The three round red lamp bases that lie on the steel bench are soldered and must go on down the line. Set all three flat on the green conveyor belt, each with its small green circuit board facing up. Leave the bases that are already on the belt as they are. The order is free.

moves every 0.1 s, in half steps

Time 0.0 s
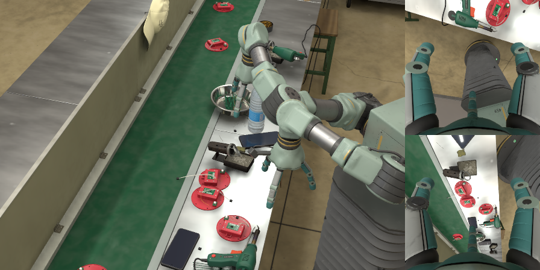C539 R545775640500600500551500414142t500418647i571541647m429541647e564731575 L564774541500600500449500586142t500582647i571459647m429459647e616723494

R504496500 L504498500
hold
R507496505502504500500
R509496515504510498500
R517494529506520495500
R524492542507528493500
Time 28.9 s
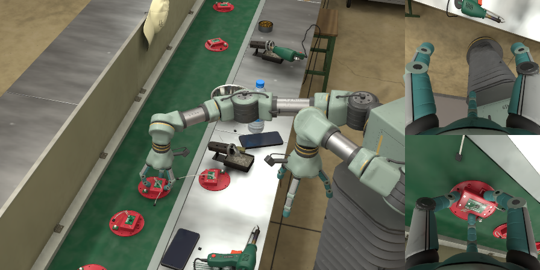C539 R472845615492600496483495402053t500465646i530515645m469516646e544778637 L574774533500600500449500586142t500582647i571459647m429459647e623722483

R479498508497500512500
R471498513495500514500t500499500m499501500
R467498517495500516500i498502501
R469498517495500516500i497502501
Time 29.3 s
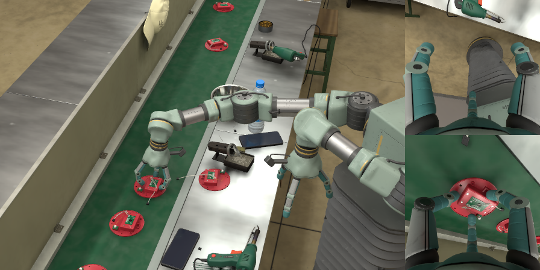C539 R467845617485599493484491402058t500464646i533518646m468517646e544778637 L574774532500600500449500586142t500582647i571459647m429459647e623722483

R477498512
R487498507499500508500i496500501
Ri496499500
Ri495498500
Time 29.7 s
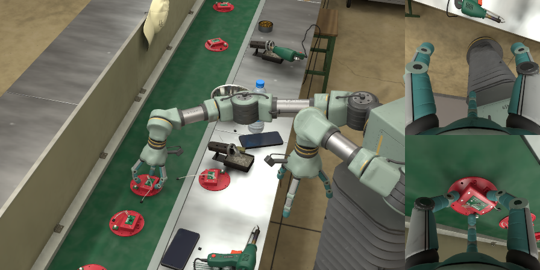C539 R464844618481598492484489402058t500464646i532520646m468517646e544779637 L574774533500600500449500586142t500582647i571459647m429459647e623722483

R502500502
Ri495498500
hold
Ri496498500
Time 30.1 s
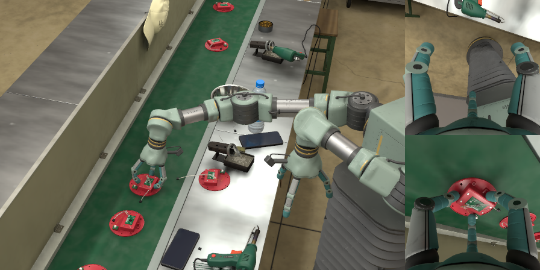C539 R464844618481598492484489402056t500464646i530519646m468517646e544779637 L574774533500600500449500586142t500582647i571459647m429459647e623722483

R504498502t500492500i506502500m493504500
R504496502t500489500i510504500m491506500
R504494500i512505500
R506492499i512505500
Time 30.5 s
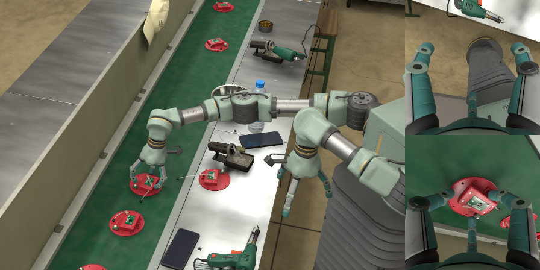C539 R463844618480598492484489402073t500454646i536522646m460522646e544779637 L573774533500600500449500586142t500582647i571459647m429459647e623722483

R508484497i511505501m498502501
R508472499i510504501
R516452501504492500500i506502501
R537436505508478499500i499499500
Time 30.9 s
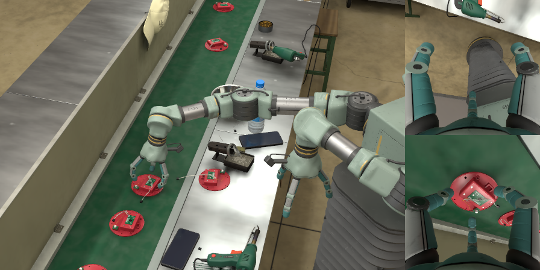C539 R464841618481598493485489402082t500453646i546526647m458524647e545777639 L573774533500600500449500586142t500582647i571459647m429459647e623722483

R559434507512464497500i496498500
R575448509512456495500
R581468509513452493500i497499500
R585484509513452493500
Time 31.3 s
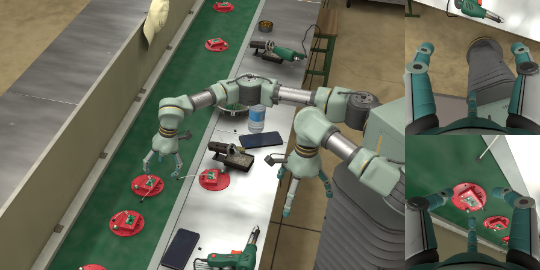C539 R476832620485599496511497401080t500453646i542524647m458524647e548772653 L574774533500600500449500586142t500582647i571459647m429459647e623722483

R585490509513452493500
R585494509514452495500
R585496509513452493500
R585496509513452493500
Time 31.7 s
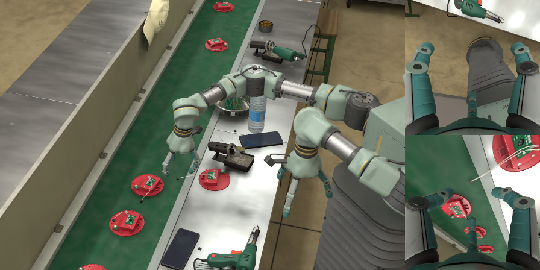C539 R490832621488599500538504407079t500453646i542524647m458524647e553770663 L573774533500600500449500586142t500582647i571459647m429459647e623722483

R585498511513452493500
R585498511511452493500
R585498511512452495500
R583498509514454495500
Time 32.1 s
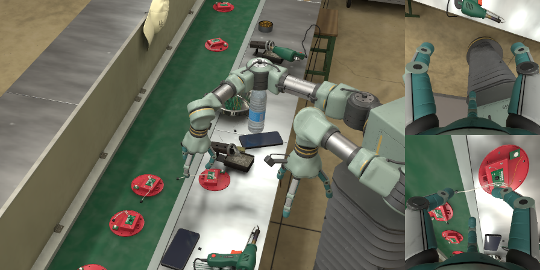C539 R504832623491599504562509422079t500453646i542524647m458524647e557768671 L573774533500600500449500586142t500582647i571459647m429459647e623722483

R583500509513454493500
R579502507513454493500
R565504506512460495500
R543506504
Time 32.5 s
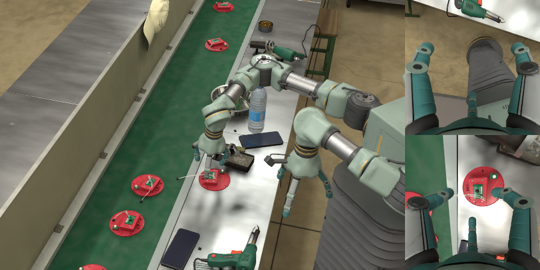C539 R516833625492599510580512441079t500453646i542524647m458524647e561768676 L574774533500600500449500586142t500582647i571459647m429459647e623722483

R520506502
R508504501500498498500
R504500500
hold
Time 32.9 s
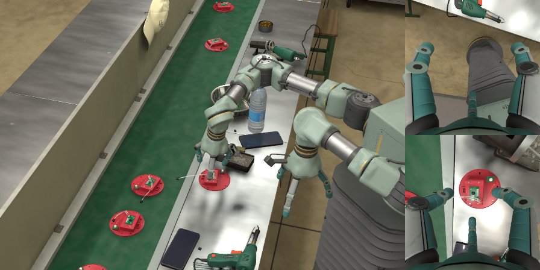C539 R517834625493599510581512443079t500453646i542524647m458524647e562768677 L573774533500600500449500586142t500582647i571459647m429459647e623722483

R504496498500500500500
hold
R502500498t500504501i496498500m504498500
R502520500500498500500t500505501m505498500
R504542500500496500500t500505500i496497500
R504556500t500505500i496497500m505497500
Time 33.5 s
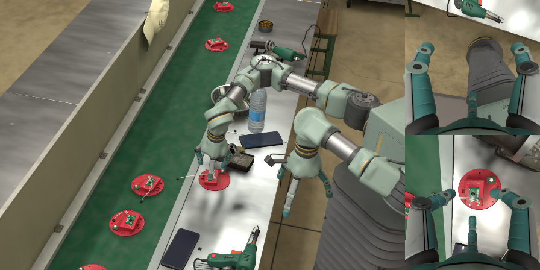C539 R517837625493599510582512444071t500457647i538522647m462522647e562769677 L574774533500600500449500586142t500582647i571459647m429459647e623722483

R504554500t500505500i496497500m505497500
R502542500500498502500t500505500i495498500m505497500
R502528500t500505500i495498500m505497500
Rt500506500i495497500m505497500
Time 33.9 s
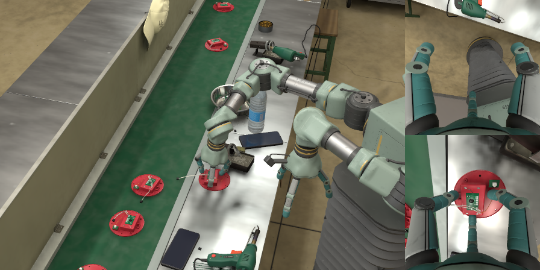C539 R517845625492599510582512445059t500463647i533520647m468519647e561772676 L573774533500600500449500586142t500582647i571459647m429459647e623722483

R504504500500500500500t500505500i495497500m505497500
R504500500t500505500i495497500m505497500
Rt500503499i497498499m503498499
Rt500508497i491495497m510495497
Rt500513495i485491494m516491494
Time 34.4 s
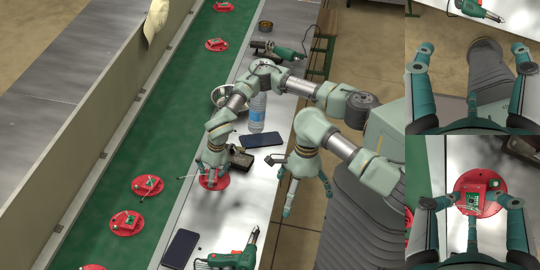C539 R517846625492599510583512445052t500467647i530518647m470517647e561772676 L574774532500600500449500586142t500582647i571459647m429459647e623722483

R502496500t500514495i483490493m517490493
R502490500i484490494
R502472500m516491494
R502454500
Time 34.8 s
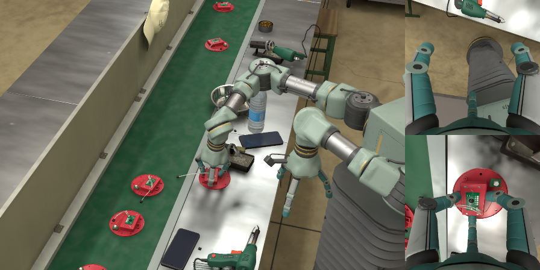C539 R517845625493599510583512445049t500468646i529517646m472516646e561772676 L573774533500600500449500586142t500582647i571459647m429459647e623722483

R504436500
R504428500
R504440500e498476498 Le496502504
R502460500
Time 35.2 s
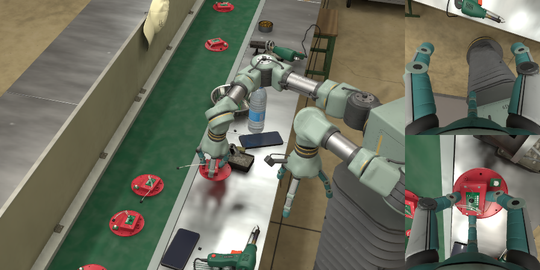C539 R517834625492599510582512445049t500468646i529517646m472516646e562768677 L574774533500600500449500586142t500582647i571459647m429459647e623722483

R502480500
hold
R502494498
Ri485489494
hold
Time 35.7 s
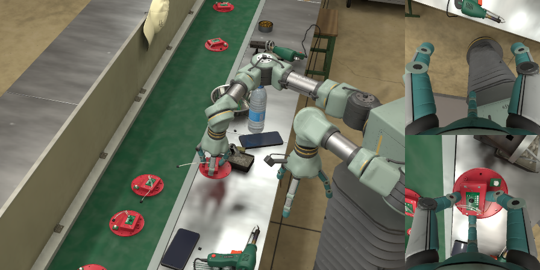C539 R517833625493599510583512445049t500468646i529517646m472516646e562767677 L573774533500600500449500586142t500582647i571459647m429459647e623722483

hold
R478496518500486500500
R451496536500474500500
R421496557500464502500
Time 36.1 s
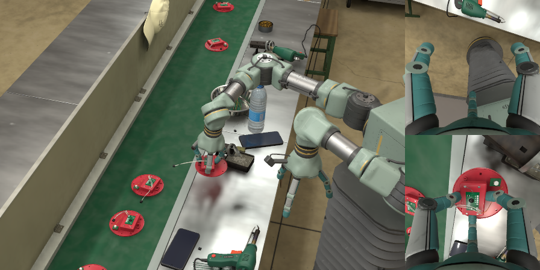C539 R512833628492599509587512452049t500468646i529517646m473516646e562767677 L574774532500600500449500586142t500582647i571459647m429459647e623722483

R407496566500462502500
R398496571500460502500
R396496573502460502500
R396496573502460502500
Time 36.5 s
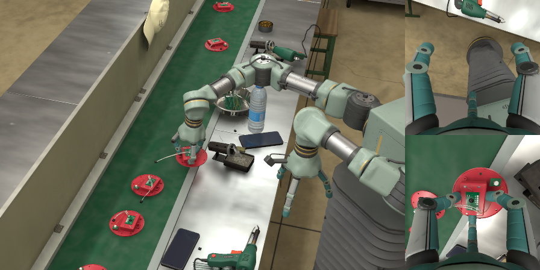C539 R495833640490599507595512473049t500468646i529517646m473516646e561767675 L573774533500600500449500586142t500582647i571459647m429459647e623722483

R398496573502460504500
R400502571500460504500
R406510569500462504500
R419526559500462502500
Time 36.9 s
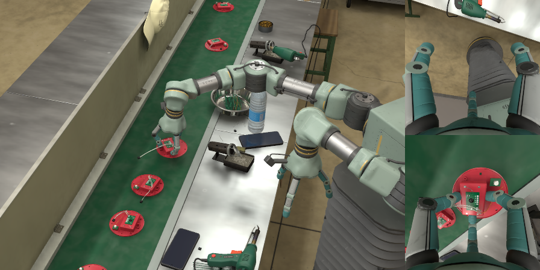C539 R478834652488599505599513495049t500468646i529517646m473516646e555768667 L573774533500600500449500586142t500582647i571459647m429459647e623722483

R434542548502462502500
R458550530502470504500
R479552516
R495542508
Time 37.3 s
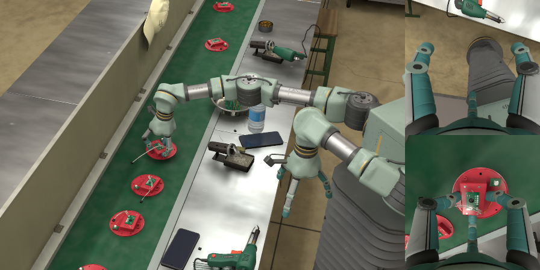C539 R470843657486599503599513510049t500468646i529517646m473516646e549773655 L573774532500600500449500586142t500582647i571459647m429459647e623722483

R502528502
R504514500500500500500
Ri485488494m514491495
hold
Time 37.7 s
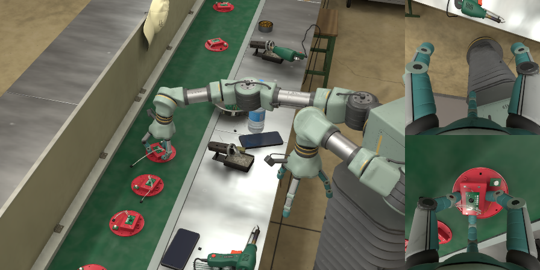C539 R470846657486599503599513510049t500468646i529517646m473516646e548776652 L574774533500600500449500586142t500582647i571459647m429459647e623722483

hold
hold
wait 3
R508496499500500502500
hold
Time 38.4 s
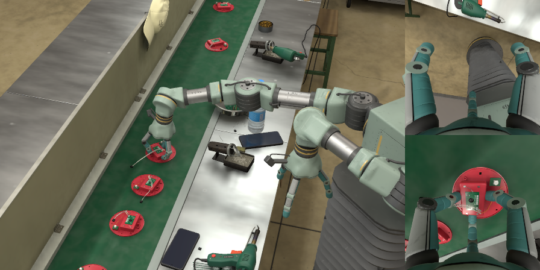C539 R470846657486599503599513511049t500468646i530516646m473516646e548776652 L573774533500600500449500586142t500582647i571459647m429459647e623722483

R508496499
R508496497
hold
hold
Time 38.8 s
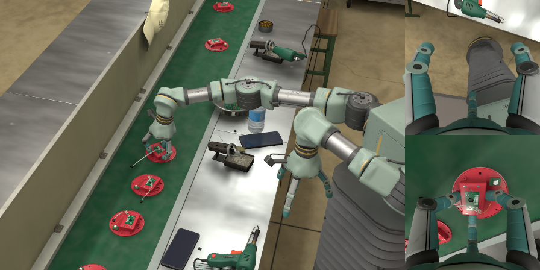C539 R470846657486599503598514511049t500468646i530516646m473515646e549776654 L573774533500600500449500586142t500582647i571459647m429459647e623722483

R506494499t500513496i486490495m512492496
R506492499t500506498i493496498m505496498
R506490499t500499500i501500500m499500500
R506488499t500498500i502501500m499501500
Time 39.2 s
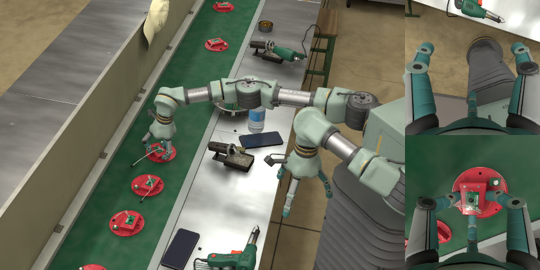C539 R470845657486599503598514511051t500467646i530517646m472516646e549776654 L573774533500600500449500586142t500582647i571459647m429459647e623722483

R506478499t500497500i503501500m498501500
R506462497t500497500i503501500m497502500
R512436495t500491500i507504500m491505500
R524412494t500489500i508506500m489507500
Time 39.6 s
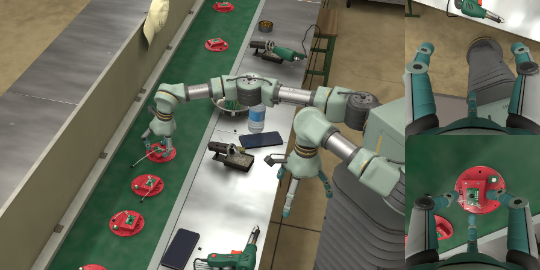C539 R470841657486599503598514511060t500462646i534518646m468518646e550773656 L573774533500600500449500586142t500582647i571459647m429459647e623722483

R545396490i507505500e530438564
R569392486t500495500m494503500e548438584
R591398480
R602412477
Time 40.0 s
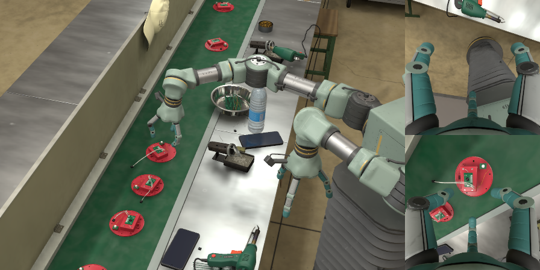C539 R479824655485599503598514511078t500453646i541523646m459523646e557763671 L574774533500600500449500586142t500582647i571459647m429459647e623722483

R591434480
R571454484
R541474490
R522486494
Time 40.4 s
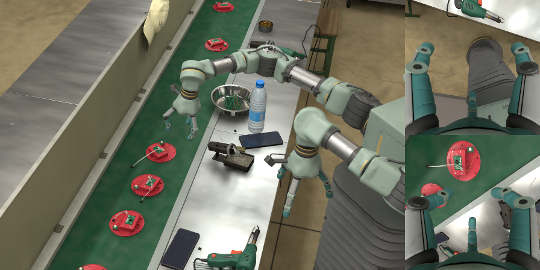C539 R491815653485599503598515511078t500453646i541523646m459523646e565761680 L574774533500600500449500586142t500582647i571459647m429459647e623722483

hold
hold
hold
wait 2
R500496498
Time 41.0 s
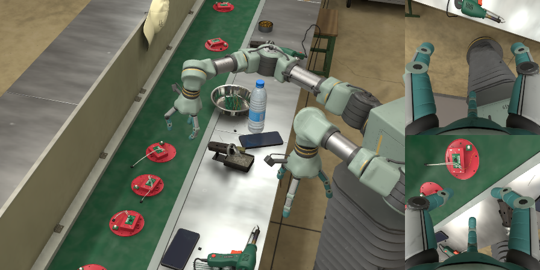C539 R493815652486599503598514510078t500453646i541523646m459523646e565761681 L574774533500600500449500586142t500582647i571459647m429459647e623722483

hold
hold
R502496500
hold
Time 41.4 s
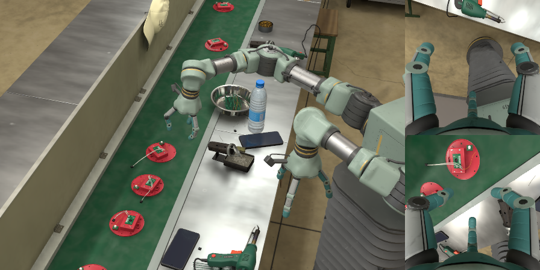C539 R492815652486599503598514511078t500453646i541523646m459523646e565760680 L573774533500600500449500586142t500582647i571459647m429459647e623722483

hold
hold
hold
hold
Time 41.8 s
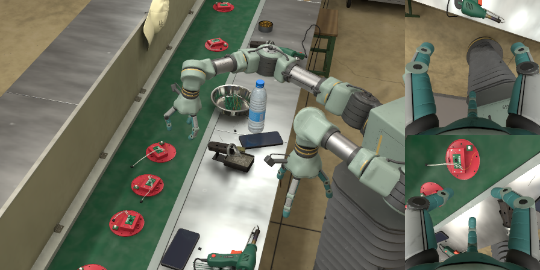C539 R492815652486599503598514511078t500453646i541523646m459523646e565760680 L574774533500600500449500586142t500582647i571459647m429459647e623722483

hold
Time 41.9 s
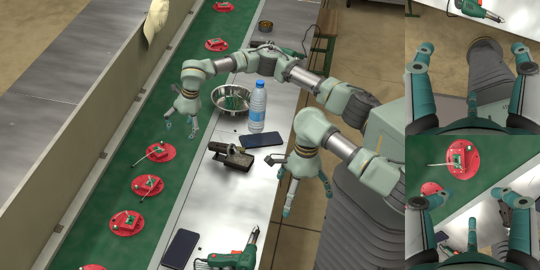C539 R492815652486599503598514511078t500453646i541523646m459523646e565760680 L573774533500600500449500586142t500582647i571459647m429459647e623722483

hold
hold
hold
hold
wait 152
done
